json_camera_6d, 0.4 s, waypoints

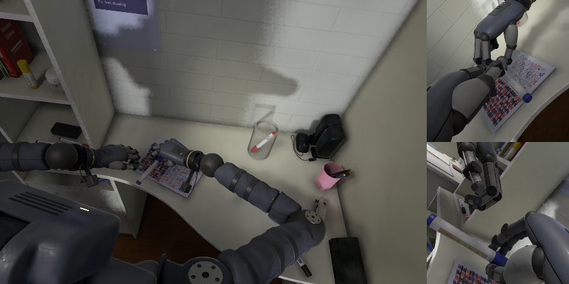R -190 63 958, -55 29 78, -68 -69 -23, 12, tips 14 33 124, 24 60 125, 6 60 125, -10 43 56, -22 42 51. L -287 100 892, 6 60 80, -72 58 -38, 0, tips 64 -96 80, 23 -80 105, 5 -84 111, -13 -79 106, -31 -69 92. Camera 957, 9 -60 -79
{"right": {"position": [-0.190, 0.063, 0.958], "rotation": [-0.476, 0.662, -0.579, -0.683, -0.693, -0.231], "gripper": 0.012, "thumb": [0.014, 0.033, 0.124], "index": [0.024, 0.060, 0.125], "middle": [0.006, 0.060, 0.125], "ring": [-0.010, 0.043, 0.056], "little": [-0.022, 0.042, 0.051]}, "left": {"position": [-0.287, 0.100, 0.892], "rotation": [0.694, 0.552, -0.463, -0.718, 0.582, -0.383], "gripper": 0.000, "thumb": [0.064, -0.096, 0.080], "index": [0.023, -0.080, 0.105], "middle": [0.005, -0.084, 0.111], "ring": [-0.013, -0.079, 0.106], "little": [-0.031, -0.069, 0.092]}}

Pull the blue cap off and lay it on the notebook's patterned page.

{"right": {"position": [-0.204, 0.061, 0.960], "rotation": [-0.228, 0.753, -0.617, -0.756, -0.537, -0.375], "gripper": 0.000, "thumb": [0.014, 0.042, 0.122], "index": [0.023, 0.057, 0.124], "middle": [0.006, 0.054, 0.122], "ring": [-0.010, 0.043, 0.056], "little": [-0.021, 0.041, 0.052]}, "left": {"position": [-0.260, 0.122, 0.894], "rotation": [0.492, 0.678, -0.546, -0.861, 0.474, -0.186], "gripper": 0.000, "thumb": [0.065, -0.096, 0.080], "index": [0.023, -0.080, 0.105], "middle": [0.004, -0.084, 0.111], "ring": [-0.013, -0.079, 0.106], "little": [-0.032, -0.069, 0.092]}}
